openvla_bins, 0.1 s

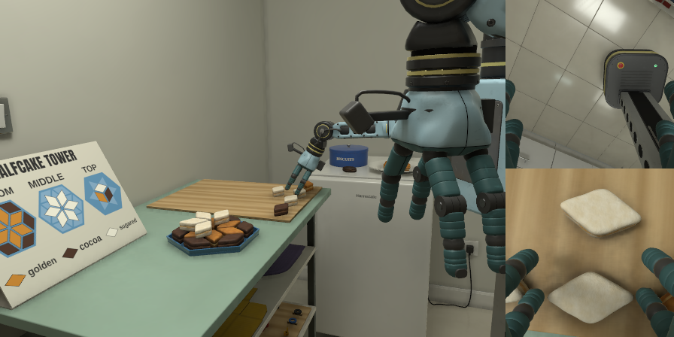R 150 60 1449, -43 85 32, 27 -21 94, 80, tips 19 -48 131, 19 48 131, -19 48 131, -19 -48 131. L 174 59 395, 4 98 21, -12 -20 97, 112, tips 19 66 131, 19 -66 131, -19 -66 131, -19 66 131. Base. Camera 419, -4 -98 -21

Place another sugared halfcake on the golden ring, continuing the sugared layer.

128 128 128 128 128 128 166 128 128 128 128 128 128 128 128 128 128 128 128 128 128 128 128 128 128 255 128 128 128 128 128 128 128 128 128 128 128 128 128 128 128
